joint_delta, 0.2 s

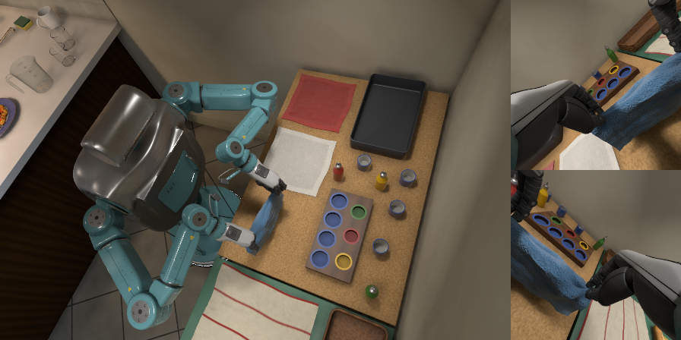R joints 92 36 -73 127 48 -100 80, 506 -112 955, 8 0 -100, 100 0 8, 1, tips 15 35 125, 22 51 126, 3 51 124. L joints 89 28 -70 124 44 -105 80, 506 79 955, 9 0 -100, -100 0 -9, 0, tips 17 -43 123, 21 -59 126, 4 -56 124. Torso joints 213. Base. Camera 823 -253 1984, -35 33 -88, 89 40 -21

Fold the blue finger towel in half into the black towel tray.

R517498509504506489498499t505538481i496472485m501492496 L530504495504514502509500t502469483i498528487m501509496 B500500500
